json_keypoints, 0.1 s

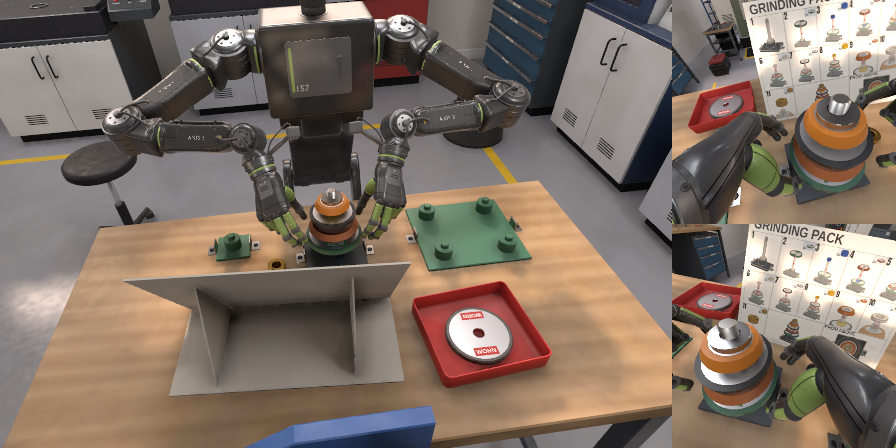R 454 -85 94, 4 47 -88, 99 -11 -1, 68, tips 15 5 124, 24 89 125, 6 88 125, -10 40 66, -21 39 59. L 455 55 92, 4 -47 -88, -100 -10 1, 67, tips 15 -6 124, 24 -88 125, 6 -88 125, -9 -40 66, -21 -39 59. Base. Camera 1176 -69 723, -75 6 -66, 12 99 -4
{"right": {"points": [449.2, -141.3, 199.6, 410.5, -80.1, 94.3, 498.3, -90.0, 93.3], "thumb": [14.8, 5.2, 124.2], "index": [23.9, 88.8, 125.2], "middle": [6.2, 88.3, 125.5], "ring": [-9.5, 40.3, 65.6], "little": [-21.0, 39.1, 59.3]}, "left": {"points": [450.5, 111.3, 198.2, 411.7, 50.4, 92.9, 498.6, 59.1, 92.1], "thumb": [14.6, -5.8, 124.4], "index": [23.7, -88.1, 125.0], "middle": [6.1, -88.4, 125.5], "ring": [-9.4, -40.3, 66.4], "little": [-21.2, -39.5, 59.3]}, "base": [0.0, 0.0, 0.000]}

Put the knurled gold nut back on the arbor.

{"right": {"points": [448.5, -142.8, 199.6, 411.0, -81.8, 94.2, 496.5, -91.4, 93.3], "thumb": [14.9, 8.3, 124.2], "index": [24.0, 85.6, 125.2], "middle": [6.2, 85.9, 125.5], "ring": [-9.6, 40.4, 65.7], "little": [-21.4, 39.0, 58.9]}, "left": {"points": [450.4, 113.8, 200.1, 411.6, 52.7, 94.8, 498.4, 61.4, 94.0], "thumb": [14.6, -6.7, 124.4], "index": [23.7, -87.8, 125.0], "middle": [6.1, -88.6, 125.5], "ring": [-9.5, -40.4, 66.6], "little": [-21.1, -39.5, 59.3]}, "base": [-0.1, -0.1, 0.000]}
